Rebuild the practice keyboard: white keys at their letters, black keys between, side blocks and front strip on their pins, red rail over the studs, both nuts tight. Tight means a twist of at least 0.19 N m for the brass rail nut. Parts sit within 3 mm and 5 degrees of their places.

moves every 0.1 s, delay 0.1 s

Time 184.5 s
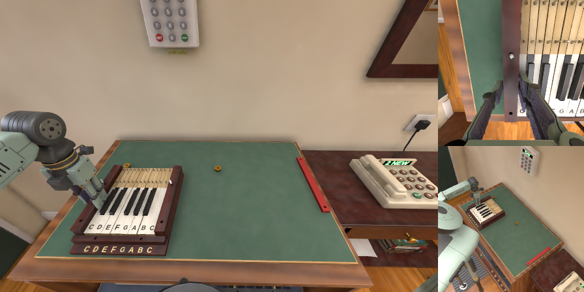C539 R405607322500600499600500497031e402558233

hold
R501491500
R503482500
R515480503
R530483507500500500503
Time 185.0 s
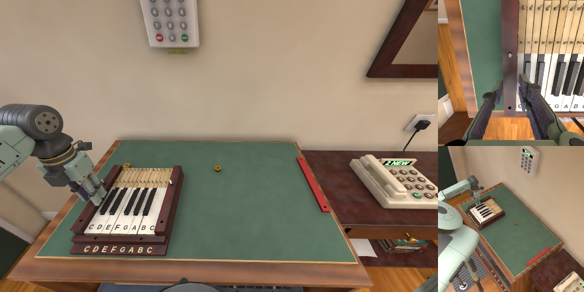C539 R406602322500600499600500497031e403556234

R546486511
R556489513500500500500
R559492513
R561493514
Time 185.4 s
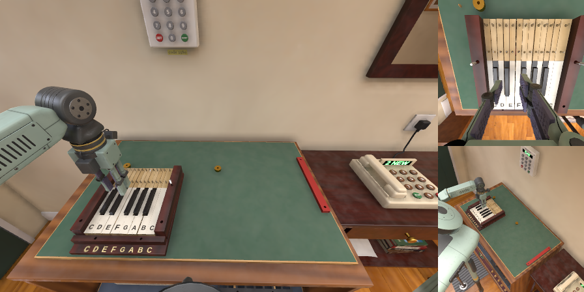C539 R427596327500600499600500497034e404550240

R562494514
R560496514
R560497514e508492541
R561497514e507502548
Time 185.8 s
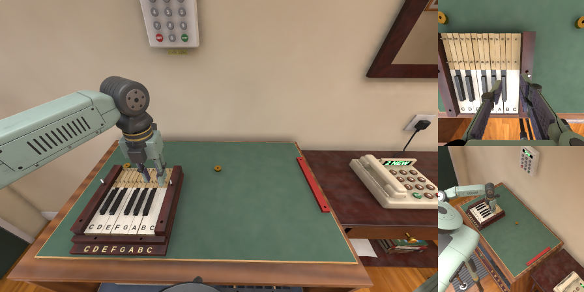C539 R457594333499600499600501497034e408542259

R562497514e512499550
R560498514e516500551
R561498514e520504554
R561499514e526499551
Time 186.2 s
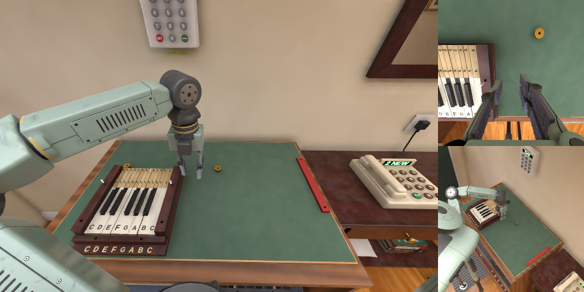C539 R480593338500600499600500497034e413542276

R561499514e530503552
R561499514e534506552
R560501514e539500546
R559501514e542497540
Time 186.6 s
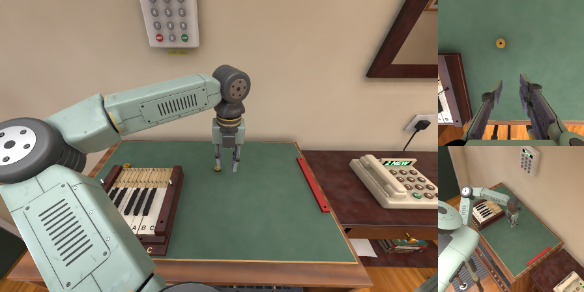C539 R510593345500600499600500497034e431543304

R560500514e545508542
R561501514e548509539
R561503514e551503532
R559503514502500500500e553499525
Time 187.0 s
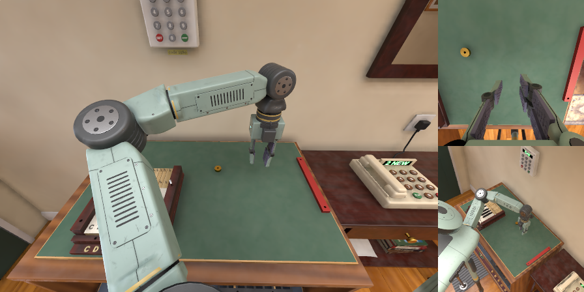C539 R537593350500600498600500497034e453545320

R561503514
R560504514
R560506514
R559508515
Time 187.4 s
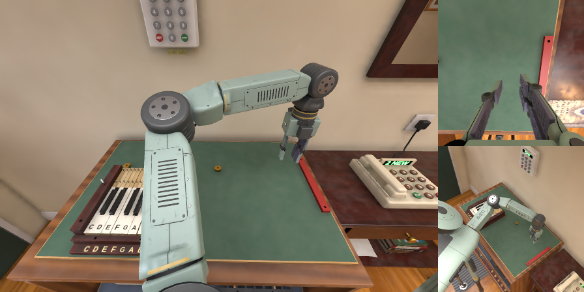C539 R563595356499600499600501497034e479545328

R554510514
R544512511501499499500
R527515508
R511516505
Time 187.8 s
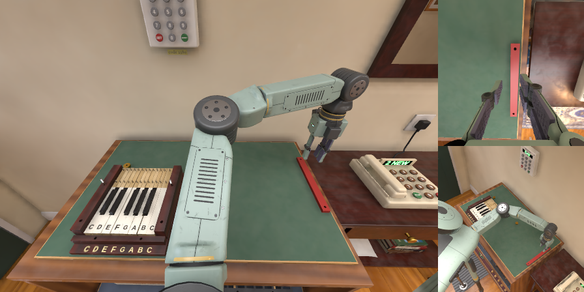C539 R582599359499600499600501498034e496548330

R502510503
hold
hold
hold
